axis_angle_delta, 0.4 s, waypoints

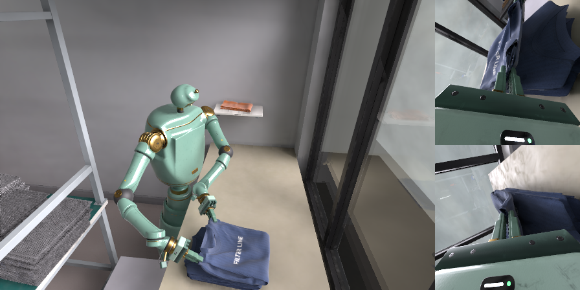R 565 -482 930, 82 36 -45, -41 -18 -90, 7. L 479 -255 923, 81 -51 -29, -44 -20 -88, 8. Base. Camera 1044 -1052 1877, -50 73 -47, 82 57 1

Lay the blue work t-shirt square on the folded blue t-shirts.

right position: -1.2 -0.5 -1.2; rotation: 0.64 0.34 0.69 0.7; gripper: 0.6
left position: -1.3 -0.5 -1.2; rotation: -0.25 -0.76 -0.59 0.8; gripper: 0.7
base: 0.0 0.0 0.0
